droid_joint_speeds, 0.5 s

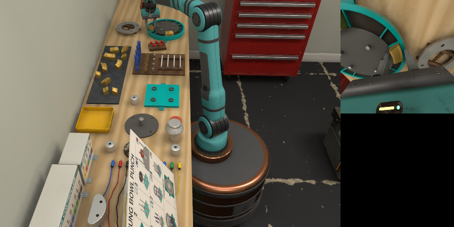R joints 41 9 94 -3 68 20, 600 -480 48, 7 -13 -99, 86 51 -1, 39. Camera -95 1352 1061, 22 -71 -67, -95 -30 1

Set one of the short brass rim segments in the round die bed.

[-0.15, -0.11, -0.21, -0.04, 0.36, 0.31, 0.60]
